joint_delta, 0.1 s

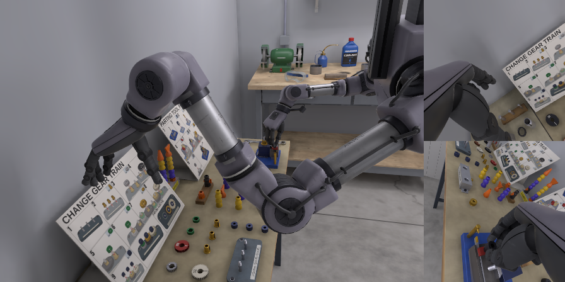R joints -14 56 113 77 -59 -41, 397 -393 99, 1 0 -100, 60 80 1, 8, tips 14 38 124, 22 63 126, 5 59 125, -11 40 59, -27 38 54. L joints 54 27 96 28 -113 3, 593 425 437, 0 0 -100, -100 0 0, 96, tips 15 12 123, 26 -105 124, 5 -106 125, -16 -106 122, -40 -102 103. Torso joints 649. Base. Camera 272 868 759, 28 -85 -45, -96 -27 -8

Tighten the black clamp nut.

R457517530438559617492t504529486i498478492m500484492r500501497l500501498 L498500503501499502500 B500500500
